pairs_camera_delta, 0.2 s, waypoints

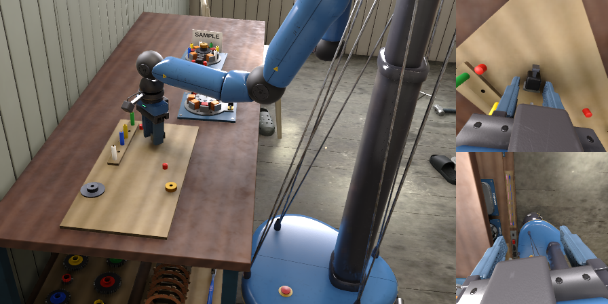R 268 -394 1846, -5 83 55, 99 -2 13, 94. L -217 -46 1413, -5 83 56, 65 45 -61, 42. Base. Camera 783, 5 -83 -55

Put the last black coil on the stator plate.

L: position x=+0 y=+0 z=+0 rotation rx=+0.0 ry=+0.1 rz=+0.1 grip=-40 | base forward=+0 left=+0 turn_left=+0.0
